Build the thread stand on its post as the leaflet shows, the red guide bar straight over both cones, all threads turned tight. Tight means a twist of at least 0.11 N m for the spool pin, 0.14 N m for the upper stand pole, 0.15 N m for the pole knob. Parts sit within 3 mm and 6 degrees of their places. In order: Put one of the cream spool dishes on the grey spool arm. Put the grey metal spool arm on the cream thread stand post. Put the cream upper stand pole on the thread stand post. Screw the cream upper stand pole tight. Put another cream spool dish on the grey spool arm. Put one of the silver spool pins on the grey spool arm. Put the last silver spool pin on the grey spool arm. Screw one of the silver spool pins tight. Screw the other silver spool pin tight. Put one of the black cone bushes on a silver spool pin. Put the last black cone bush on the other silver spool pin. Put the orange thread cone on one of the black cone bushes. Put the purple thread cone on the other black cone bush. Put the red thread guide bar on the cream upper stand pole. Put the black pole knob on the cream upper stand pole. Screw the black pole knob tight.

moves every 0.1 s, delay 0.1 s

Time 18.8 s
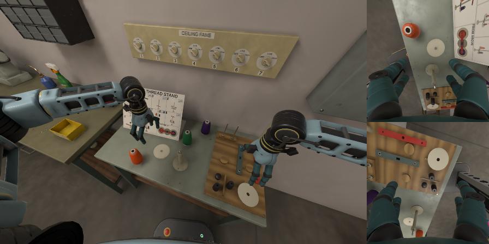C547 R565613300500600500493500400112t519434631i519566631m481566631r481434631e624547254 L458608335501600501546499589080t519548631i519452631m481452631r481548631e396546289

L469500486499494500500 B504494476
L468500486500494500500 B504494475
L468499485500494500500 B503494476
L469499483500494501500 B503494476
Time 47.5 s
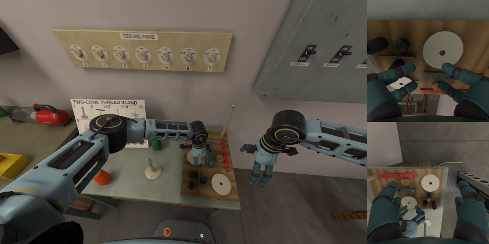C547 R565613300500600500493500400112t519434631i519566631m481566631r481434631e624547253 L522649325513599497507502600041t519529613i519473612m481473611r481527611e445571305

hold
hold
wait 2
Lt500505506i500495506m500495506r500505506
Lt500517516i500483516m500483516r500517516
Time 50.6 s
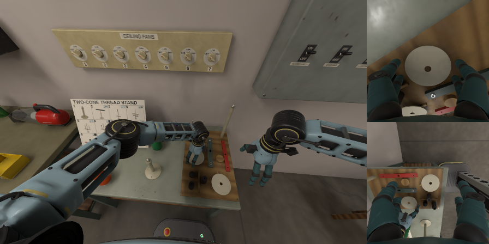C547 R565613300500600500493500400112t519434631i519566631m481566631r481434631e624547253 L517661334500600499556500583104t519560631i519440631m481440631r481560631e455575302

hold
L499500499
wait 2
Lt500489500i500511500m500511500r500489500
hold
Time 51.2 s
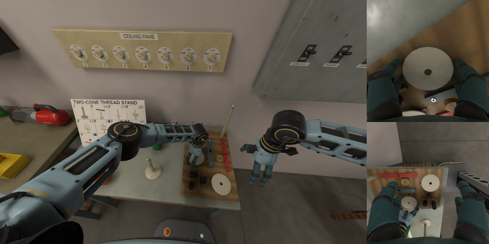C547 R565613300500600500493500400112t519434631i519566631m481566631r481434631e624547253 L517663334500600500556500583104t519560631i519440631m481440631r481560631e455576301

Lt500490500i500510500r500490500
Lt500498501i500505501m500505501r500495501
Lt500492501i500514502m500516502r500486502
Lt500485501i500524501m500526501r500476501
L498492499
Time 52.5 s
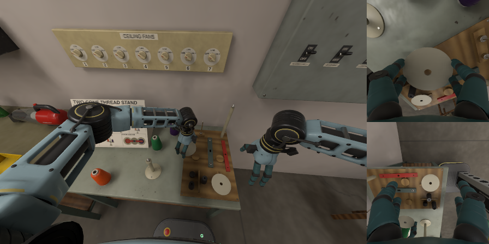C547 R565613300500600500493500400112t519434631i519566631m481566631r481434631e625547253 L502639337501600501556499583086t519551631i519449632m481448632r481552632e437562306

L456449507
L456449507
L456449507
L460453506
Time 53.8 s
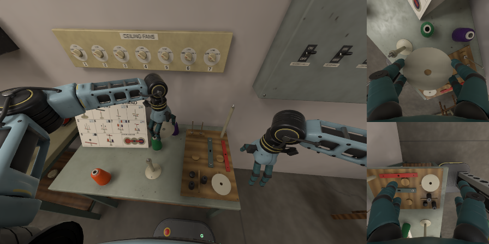C547 R565613300500600500493500400112t519434631i519566631m481566631r481434631e625547253 L477609341500600500556500583086t519551631i519449632m481448632r481552632e412547300

B497505520
B494509535
B492512548
B490515559
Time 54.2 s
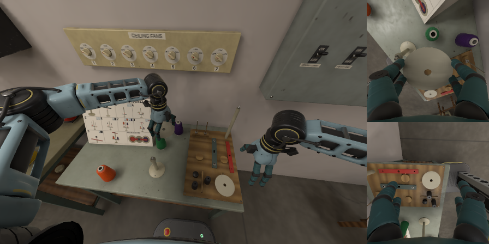C547 R565613300499600500493499400112t519434631i519566631m481566631r481434631e624547253 L476609341500600500556500583086t519551631i519449632m481448632r481552632e411547300

B489517567
B488518573
B488518575
B488518573
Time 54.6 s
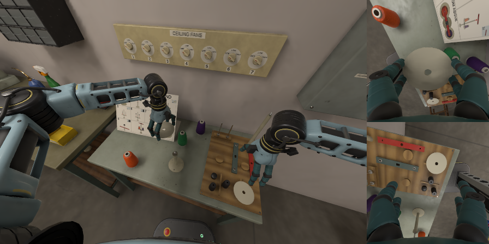C547 R565613300500600500493500400112t519434631i519566631m481566631r481434631e623547256 L477609341500600500556500583086t519551631i519449632m481448632r481552632e408547297

B488517568
B489515561
B492512551
Lt499486501i501522501m501525501r501477501 B494509539
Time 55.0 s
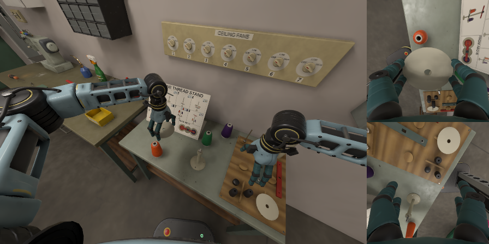C547 R566613300500600500493500400112t519434631i519566631m481566631r481434631e625547253 L477609341500600500556500583086t519551631i519449632m481448632r481552632e412547300

Li501522501m501525501r501477501 B496506524
Li501522501m501525501r501477501
Li501522500m501525500r501477500
Li501522500m501525500r501477500
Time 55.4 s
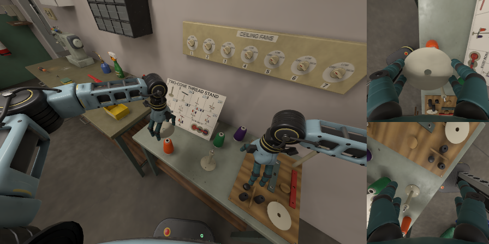C547 R566613301500600500493500400112t519434631i519566631m481566631r481434631e625547253 L477609341501600500556500583086t519551631i519449632m481448632r481551632e413547300

Li501522500m501525500r501477500
Li501522500m501525500r501477500
Li501522500m501525500r501477500
Li501522500m501525500r501477500
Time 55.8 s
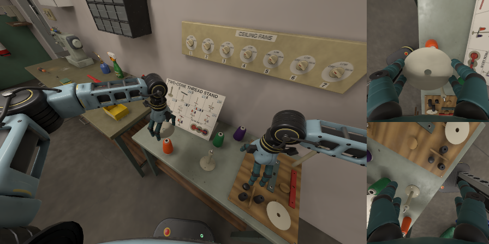C547 R565613300500600500493500400112t519434631i519566631m481566631r481434631e625547253 L477609341500600500556500583086t519551631i519449632m481448632r481551632e412547300

Li501522500m501525500r501477500
Li501522500m501525500r501477500
Li501522500m501525500r501477500
Li502522500m502525500r502477500
Li502522500m502525500r502477500
Rt500501500i500499500m500499500r500501500 Li502522500m502525500r502477500
R505503500500497500500t500512500i500488500m500488500r500512500 Li502522500m502525500r502477500
R513508502500493500500 Li502522500m502525500r502477500
R527516505500487500500t500511500i500489500m500489500r500511500 Li502522500m502525500r502477500
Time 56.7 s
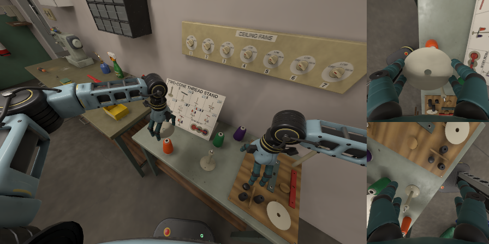C547 R566613300500600500494500400111t519437631i519564631m481564631r481436631e625547253 L477609341500600500556500583086t519551631i519449632m481448632r481551632e412547300

R540524508500480500500t500511499i500490499m500490499r500510499 Li502522500m502525500r502477500
R550530510501475500500t500511500i500489500m500489500r500511500 Li502522500m502525500r502477500
R555533511501473500500t500511500i500489500m500489500r500511500 Li502522500m502525500r502477500
R556534511501472499500t500512500i500488500m500488500r500511500 Li502522500m502525500r502477500
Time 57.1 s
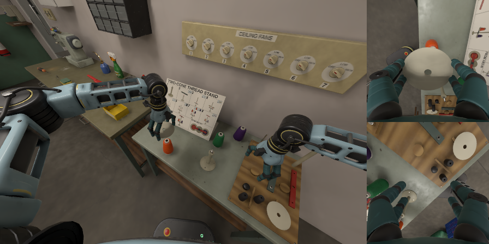C547 R577620303499600499514499401081t519452631i519549631m481549631r481451631e627551247 L477609341500600500556500583086t519551631i519449632m481448632r481551632e412547300

R556534511501472499500t500512500i500489500m500489500r500511500 Li502522500m502525500r502477500
R555534511501472499500t500512500i500489500m500489500r500511500 Li502522500m502525500r502477500
R555534511501472499500t500505500i500489500m500489500r500511500 Li502522500m502525500r502477500
R555533511501472499500t500505500i500495500m500495500r500505500 Li502522500m502525500r502477500
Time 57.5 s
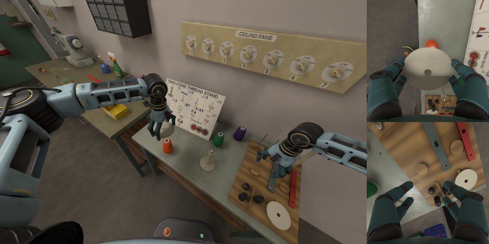C547 R596632308499600499545499411055t519466631i519537631m481537631r481463631e628553242 L477609341500600500556500583086t519551631i519449632m481448632r481551632e412547300

R556533511501472499500i500495500m500495500r500505500 Li502522500m502525500r502477500
R551534511501474499500t500505499i500495499m500495499r500505499e497503516 Li502522500m502525500r502477500
R544535509501478499500t500510498i500485497m500485497r500515497e495505521 Li502522500m502525500r502477500
R531528507502484499500t500499500i500499500m500499500r500501500e496503516 Li502522500m502525500r502477500
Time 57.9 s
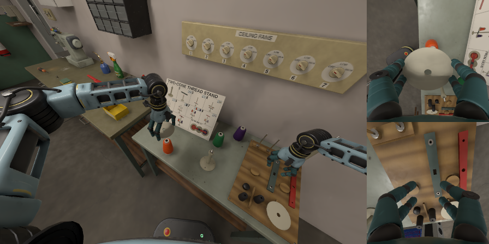C547 R615644312499600498572499430043t519471631i519530631m481530631r481470631e627555245 L477609341500600500556500583086t519551631i519449632m481448632r481551632e412547300

R517516503 Li502522500m502525500r502477500
Rt500495501r500494501 Li502522500m502525500r502477500
Li502522500m502525500r502477500
Lt498486501i502522500m502525500r502477500
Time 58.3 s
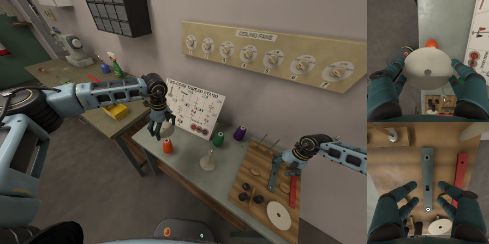C547 R623651314500600500581500441040t519471631i519528631m481527631r481472631e626556249 L477608341500600500556500583086t519551631i519449632m481448632r481551632e412547300

Li502522500m502525500r502477500
R499503500 Li502522500m502525500r502477500
R499514500500499500500 Lt499486501i502521500m502525500r502477500
R499526500 Li502521500m502525500r502477500
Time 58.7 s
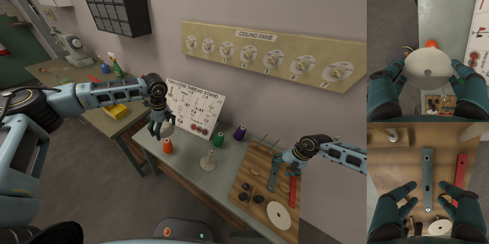C547 R623652314500600500581500441041t519471631i519529631m481529631r481471631e626556249 L477608341500600500556500583086t518551631i519449632m481448632r481551632e412547300

R499533500500499500500 Li502521500m502525500r502477500
R499532499 Li502521500m502525500r502477500
R499521499 Li502521500m502525500r502477500
Li502521500m502525500r502477500
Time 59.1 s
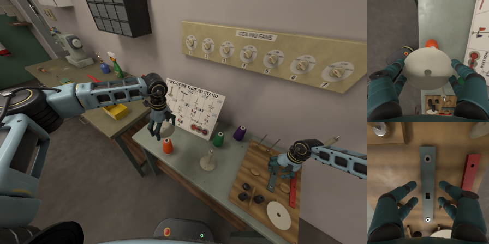C547 R623662314500600499581500442041t519471631i519529631m481529631r481471631e624559254 L477608341500600500556500583086t518551631i519449632m481448632r481551632e412547300

Li502521500m502525500r502477500
Li502521500m502525500r502477500
Rt500499500 Li502521500m502525500r502477500
Rt500501500i500499500m500499500r500501500 Li502521500m502525500r502477500
Rt500512500i500488500m500488500r500512500 Li502521500m502525500r502477500
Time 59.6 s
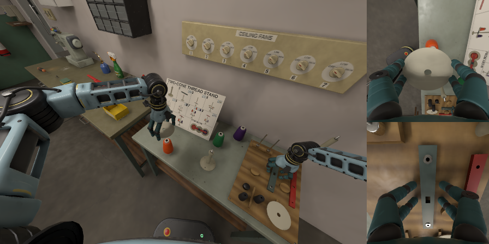C547 R623664315500600500581500442041t519471631i519529631m481529631r481471631e624560255 L477608341500600500556500583086t518551631i519449632m481448632r481551632e412547300

Li502521500m502525500r502477500
Rt500512500i500488500m500487500r500512500 Li502521500m502525500r502477500
Rt500502499i500495498m500495498r500504498 Li502521500m502525500r502477500
Rt500506497i500488495m500488495r500510496 Li502521500m502525500r502477500
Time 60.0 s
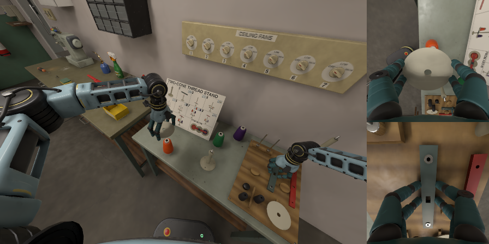C547 R623664315500600500581500442025t519481632i519522632m481521632r481480632e624560255 L477608341500600500556500583086t518551631i519449632m481448632r481551632e412547300

Rt500511495i500480492m500480492r500518493 Li502521500m502525500r502477500
R498493500500501500500t500513495i500480492m500480492r500519492 Li502521500m502525500r502477500
R495481500500503500500 Li502521500m502525500r502477500
R485469504500509500500 Li502521500m502525500r502477500
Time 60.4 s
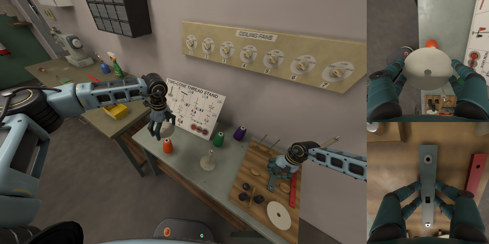C547 R623663314500600500581500441023t519481630i519520630m481519631r481481630e623560255 L477608341500600500556500583086t518551631i519449632m481448632r481551632e412547300

R470465507500517500500t500512496 Li502521500m502525500r502477500
R458465511500524500500 Li502521500m502525500r502477500
R451466513500528500500 Li502521500m502525500r502477500
R448466514499530500500 Li502521500m502525500r502477500
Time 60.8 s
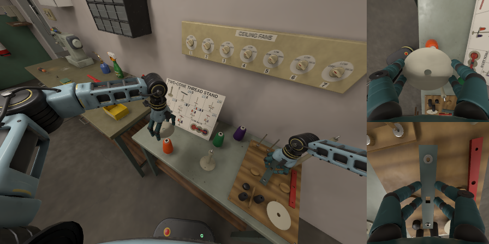C547 R613652317500600500568500426023t519481630i519520630m481519631r481481630e625557253 L477608341500600500556500583086t518551631i519449632m481448632r481551632e412547300

R447467513499530500500e494490517 Li502521500m502525500r502477500
R447467513499530500500e492489521 Li502521500m502525500r502477500
R446468513500530500500e490489524 Li502521500m502525500r502477500
R446468513500531501500e488491525 Li501521500m501525500r501477500
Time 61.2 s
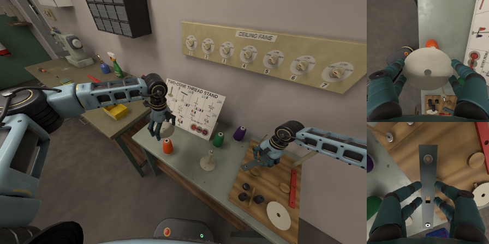C547 R595641322501600500538500407023t519481630i519520630m481519631r481481630e623554257 L477609341500600500556500583086t518551631i519449632m481448632r481551632e412547300

R445468512500531501500e485490528 Li501521500m501525500r501477500
R445467512500531501500 Li501521500m501525500r501477500
R445468512500530500500 Li501521500m501525500r501477500
R445468512500530500500 Li501521500m501525500r501477500
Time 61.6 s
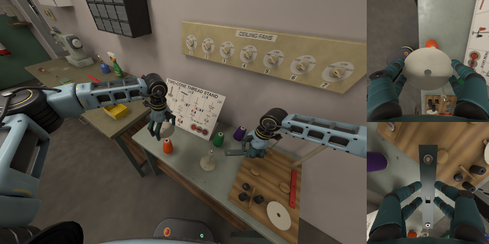C547 R579632325500600500506500400023t519481630i519520630m481519631r481481630e619550265 L477609341500600500556500583086t518551631i519449632m481448632r481551632e412547300

R445467513500530500500 Li501521500m501525500r501477500
R444467512500531501500 Li501521500m501525500r501477500
R444468512500530501500 Li501521500m501525500r501477500
R450472511500527501500 Li501521500m501525500r501477500
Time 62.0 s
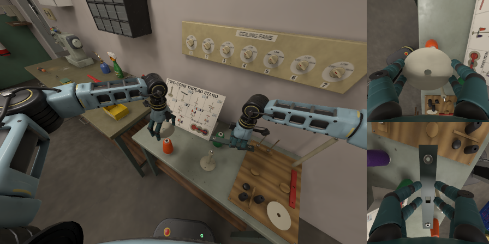C547 R558620330500600500466500406023t519481630i519520630m481519631r481481630e611546276 L477609341500600500556500583086t518551631i519449632m481448632r481551632e412547300

R460477508500522501500e474489522 Li501521500m501525500r501477500
R474485505500514501500e482491514 Li501521500m501525500r501477500
R487491502500507500500 Lt500485501i501521500m501525500r501477500
Li501521500m501525500r501477500
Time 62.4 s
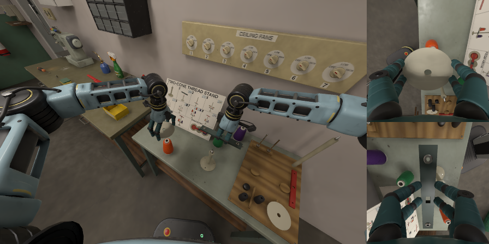C547 R545613333500600500444500417023t519481630i519520630m481519631r481481630e603542283 L477609341500600500556500583086t518551631i519449632m481448632r481551632e412547300

Li501521500m501525500r501477500
Li501521500m501525500r501477500
Li501521500m501525500r501477500
Li501521500m501525500r501477500
Li501521500m501525500r501477500
R501499498 Li501521500m501525500r501477500
Li501521500m501525500r501477500
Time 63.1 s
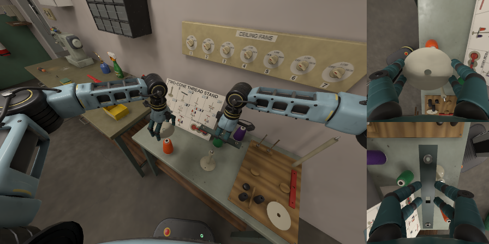C547 R545612333500600500444500417023t519481630i519520630m481519631r481481630e601542284 L477609341500600500556500583086t519551632i519449632m481448632r481551632e412547300

Li501521500m501525500r501477500
Li501521500m501525500r501477500
Li501521500m501525500r501477500
Li501521500m501525500r501477500
Li501521500m501525500r501477500
R499501497 Li501521500m501525500r501477500
R495507492 Li501521500m501525500r501477500
R491515485 Li501521500m501525500r501477500
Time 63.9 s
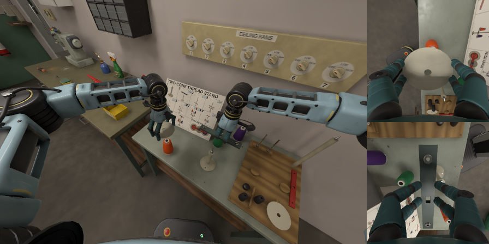C547 R545613333500600500444500417023t519481630i519520630m481519631r481481630e602542284 L477609341500600500556500583086t519551632i519449632m481448632r481551632e412547300

R485526477 Li501521500m501525500r501477500
R482533473 Li501521500m501525500r501477500
R485533478500499501500 Li501521500m501525500r501477500
R491527487 Li501521500m501525500r501477500
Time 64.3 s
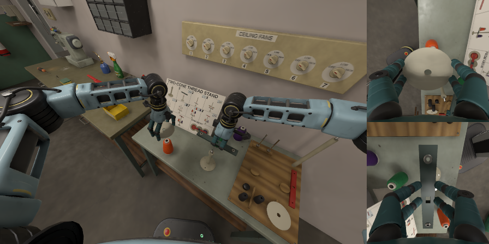C547 R541620327500600500444500417023t519481630i519520630m481519631r481481630e601544285 L477609341500600500556500583086t519551632i519449632m481448632r481551632e412547300

R497521494 Li501521500m501525500r501477500
R500515497500500500500 Li501521500m501525500r501477500
R500509499 Li501521500m501525500r501477500
R500503499 Li501521500m501525500r501477500
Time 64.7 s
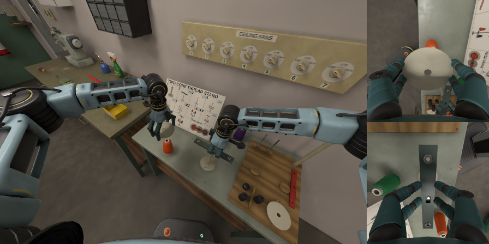C547 R539629324499600500444499417023t519481630i519520630m481519631r481481630e600548286 L477609341500600500556500583086t519551632i519449632m481448632r481551632e412547300

Li501521500m501525500r501477500
Li501521500m501525500r501477500
Li501521500m501525500r501477500
Li501521500m501525500r501477500
R499500499 Li502521500m502525500r502477500
R498502499 Li502521500m502525500r502477500
R498504499 Li502521500m502525500r502477500
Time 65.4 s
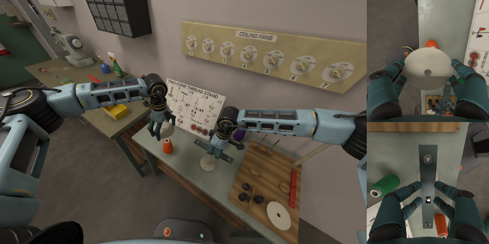C547 R539630324500600500444500417023t519481630i519520630m481519631r481481630e600549286 L477609341500600500556500583086t519551632i519449632m481448632r481551632e412547300

R498504499 Li502521500m502525500r502477500
R499503499 Li502521500m502525500r502477500
R500502499 Li502521500m502525500r502477500
R500503499 Li502521500m502525500r502477500
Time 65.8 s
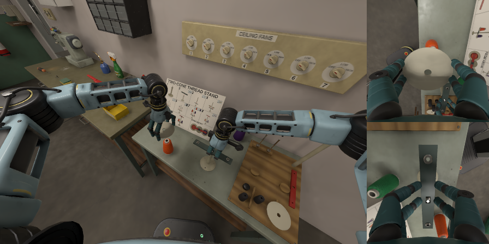C547 R538632324500600500444499417023t519481630i519520630m481519631r481481630e599549286 L477609341500600500556500583086t519551632i519449632m481448632r481551632e412547300

R500503499 Li502521500m502525500r502478500
R500504499 Li502521500m502525500r502478500
R500504499 Li502521500m502525500r502477500
R500504499 Li502521500m502525500r502477500
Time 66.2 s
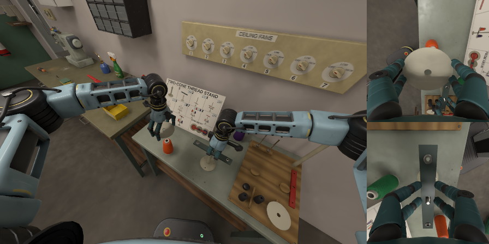C547 R538633324500600500444499417023t519481630i519520630m481519631r481481630e599550287 L477609341500600500556500583086t519551632i519449632m481448632r481552632e412547300

Li502521500m502525500r502477500
Li502521500m502525500r502477500
Li502521500m502525500r502478500
Li502521500m502525500r502478500
Li502521500m502525500r502478500
Rt500508497i500487495m500487495r500513495 Li502521500m502525500r502477500
R499501499t500502499i500496499m500496499r500504499 Li502521500m502525500r502477500
R500501499t500499500i500501500m500501500r500499500 Li502521500m502525500r502478500
Rt500497500i500503500m500503500r500497500 Li502521500m502525500r502478500
R500500499t500495500i500505500m500506500r500495500 Li502521500m502525500r502478500
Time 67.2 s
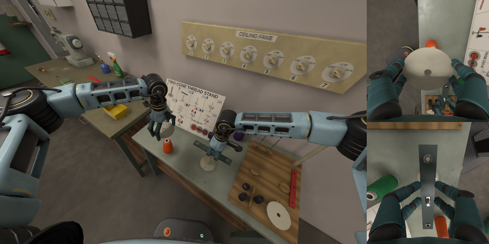C547 R538634324500600500444500417025t519480630i519521630m481520631r481480630e599551287 L477609341500600500556500583086t519551632i519449632m481448632r481551632e412547300

R500499499t500491500i500508500m500509500r500492500 Li502521500m502525500r502478500
R500496499m500507500 Li502521500m502525500r502478500
R501486499t500496501 Li502521500m502525500r502478500
R505477498500499500500r500498501 Li502521500m502525500r502478500
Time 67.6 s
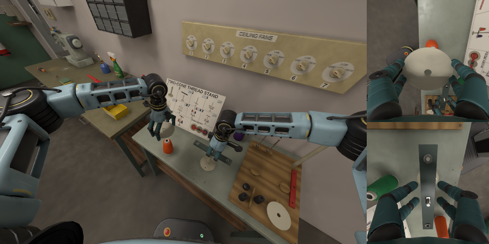C547 R538634324500600500444499417039t519472630i519527631m481528631r481473630e599551287 L477609341500600500556500583086t519551632i519449632m481448632r481552632e412547300

R519471495500496500500 Li502521500m502525500r502478500
R535470491500493500500 Li502521500m502525500r502478500
R549472487500490500500e537487464 Li502521500m502525500r502478500
R558475485500489500500e538491458 Li502521500m502525500r502478500
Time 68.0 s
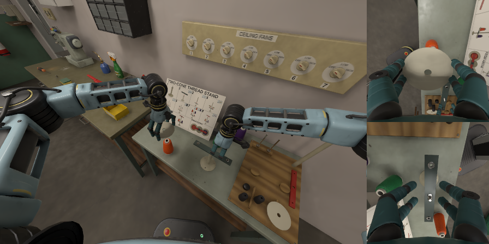C547 R542627323500600500446500416042t519471631i519529631m481529631r481471631e605547282 L477609341500600500556500583086t519551632i519449632m481448632r481552632e412547300

R562477484500488500500e536495454 Lt499485501i502521500m502525500r502478500
R563478483499487499500e533498451 Li502521500m502525500r502478500
R562478483499487499500 Li502521500m502525500r502478500
R562478484499487499500 Li502521500m502525500r502478500
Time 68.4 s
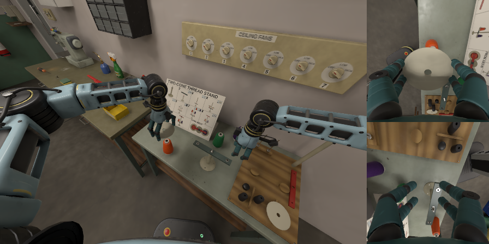C547 R564617318499600501460500409042t519471631i519529631m481529631r481471631e618545266 L477609341500600500556500583086t519551632i519449632m481448632r481552632e412547300

R562477485499487499500 Li502521500m502525500r502478500
R563477487500488499500 Li502521500m502525500r502478500
R563477491500488499500 Li502521500m502525500r502478500
R563477496500488499500 Li502521500m502525500r502478500
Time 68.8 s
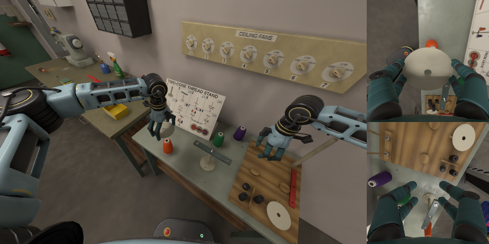C547 R585609314499600500474500403042t519471631i519529631m481529631r481471631e626547249 L477609341500600500556500583086t519551632i519449632m481448632r481552632e412547300

R563478501499487499500 Li502521500m502525500r502478500
R562478505499487499500 Li502521500m502525500r502478500
R562477509500487499500 Li502521500m502525500r502478500
R562477510500487499500 Li502521500m502525500r502478500
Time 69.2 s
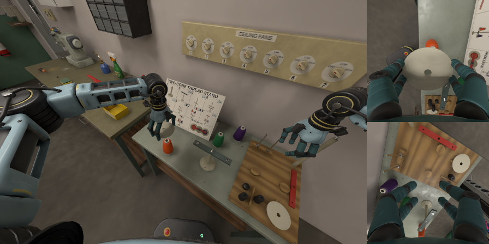C547 R606602314499600500488500401042t519471631i519529631m481529631r481471631e628549240 L477609341500600500556500583086t519551632i519449632m481448632r481552632e412547300

R563477511501488499500 Li502521500m502525500r502478500
R563477511501488499500e497491513 Li502521500m502525500r502478500
R563477511501488498500e496487519 Li502521500m502525500r502478500
R561478511501488498500 Li502521500m502525500r502478500
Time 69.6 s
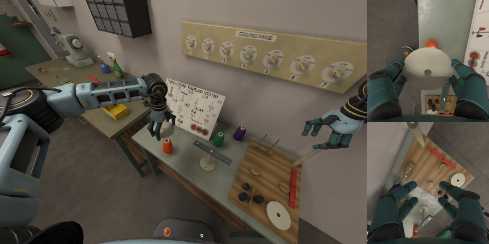C547 R628594318498600500503500400042t519471631i519529631m481529631r481471631e627547242 L477609341500600500556500583086t519551632i519449632m481448632r481552632e412547300

R554486510501489498500 Li502521500m502525500r502478500
R543494508501491498500 Li502521500m502525500r502478500
R527499504 Li502521500m502525500r502478500
R512499501500497498500 Li502521500m502525500r502478500
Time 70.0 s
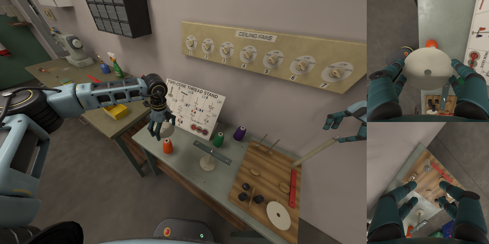C547 R647589322499600500516500401042t519471631i519529631m481529631r481471631e625544249 L477609341500600500556500583086t519551632i519449632m481448632r481552632e412547300

Li502521500m502525500r502478500
Li502521500m502525500r502478500
R499499499 Li502521500m502525500r502478500
Li502521500m502525500r502477500
